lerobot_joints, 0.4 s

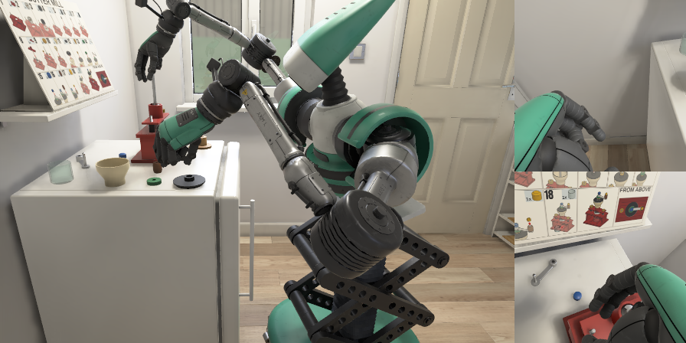R joints -6 130 51 88 100 -91 90, 576 -320 1125, 19 29 -94, 53 -83 -15, 25, tips 15 27 125, 24 67 125, 6 67 125, -10 40 66, -21 39 60. L joints 91 51 -44 125 67 -92 79, 519 98 991, 7 -42 -91, -99 -13 -1, 18, tips 15 -23 124, 15 -70 126, 7 -43 74, -10 -40 66, -22 -39 60. Torso joints 116. Base. Camera 539 794 1219, -25 -90 -35, -96 27 2
{"right_j1.pos": -5.7, "right_j2.pos": 130.2, "right_j3.pos": 51.3, "right_j4.pos": 87.8, "right_j5.pos": 99.7, "right_j6.pos": -90.7, "right_j7.pos": 90.0, "right_grip.pos": 26, "right_thumb_x.pos": 15.4, "right_thumb_y.pos": 26.9, "right_thumb_z.pos": 124.5, "right_index_x.pos": 23.8, "right_index_y.pos": 67.0, "right_index_z.pos": 125.4, "right_middle_x.pos": 6.3, "right_middle_y.pos": 67.3, "right_middle_z.pos": 125.3, "right_ring_x.pos": -9.8, "right_ring_y.pos": 40.2, "right_ring_z.pos": 66.1, "right_little_x.pos": -21.4, "right_little_y.pos": 39.2, "right_little_z.pos": 59.6, "left_j1.pos": 91.5, "left_j2.pos": 50.5, "left_j3.pos": -44.4, "left_j4.pos": 125.3, "left_j5.pos": 67.4, "left_j6.pos": -91.5, "left_j7.pos": 79.0, "left_grip.pos": 19, "left_thumb_x.pos": 14.7, "left_thumb_y.pos": -23.3, "left_thumb_z.pos": 124.3, "left_index_x.pos": 15.5, "left_index_y.pos": -70.4, "left_index_z.pos": 125.8, "left_middle_x.pos": 6.5, "left_middle_y.pos": -43.1, "left_middle_z.pos": 73.6, "left_ring_x.pos": -10.1, "left_ring_y.pos": -40.5, "left_ring_z.pos": 65.6, "left_little_x.pos": -21.5, "left_little_y.pos": -39.4, "left_little_z.pos": 59.6, "t1.pos": 115.6, "forward.pos": 0.0, "left.pos": 0.0, "turn_left.pos": 0.0}

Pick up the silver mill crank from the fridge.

{"right_j1.pos": -14.6, "right_j2.pos": 131.0, "right_j3.pos": 48.2, "right_j4.pos": 95.1, "right_j5.pos": 88.3, "right_j6.pos": -75.9, "right_j7.pos": 107.7, "right_grip.pos": 27, "right_thumb_x.pos": 15.4, "right_thumb_y.pos": 26.7, "right_thumb_z.pos": 124.6, "right_index_x.pos": 23.8, "right_index_y.pos": 67.0, "right_index_z.pos": 125.4, "right_middle_x.pos": 6.3, "right_middle_y.pos": 67.7, "right_middle_z.pos": 125.3, "right_ring_x.pos": -9.9, "right_ring_y.pos": 40.2, "right_ring_z.pos": 66.2, "right_little_x.pos": -20.8, "right_little_y.pos": 39.5, "right_little_z.pos": 58.7, "left_j1.pos": 91.4, "left_j2.pos": 50.5, "left_j3.pos": -44.4, "left_j4.pos": 125.2, "left_j5.pos": 67.4, "left_j6.pos": -91.5, "left_j7.pos": 79.0, "left_grip.pos": 20, "left_thumb_x.pos": 14.6, "left_thumb_y.pos": -23.4, "left_thumb_z.pos": 124.3, "left_index_x.pos": 15.4, "left_index_y.pos": -69.4, "left_index_z.pos": 125.8, "left_middle_x.pos": 6.2, "left_middle_y.pos": -43.1, "left_middle_z.pos": 73.6, "left_ring_x.pos": -10.2, "left_ring_y.pos": -40.5, "left_ring_z.pos": 65.5, "left_little_x.pos": -21.1, "left_little_y.pos": -39.4, "left_little_z.pos": 59.1, "t1.pos": 115.7, "forward.pos": -0.1, "left.pos": 0.0, "turn_left.pos": 0.0}
